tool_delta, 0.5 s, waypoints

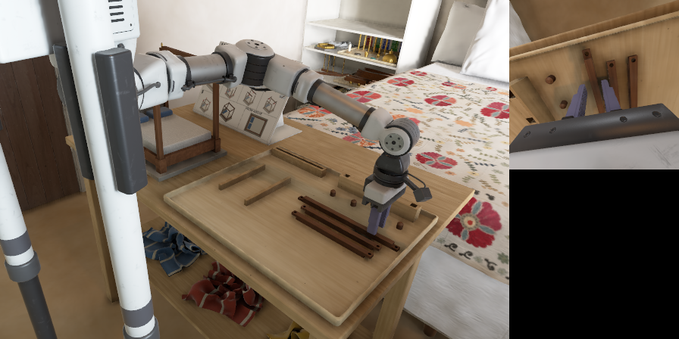R 308 527 701, 0 100 0, -70 0 -72, 28. Base. Camera 571, 2 49 87, 100 -5 0

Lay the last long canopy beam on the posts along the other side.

R500500522500500500500
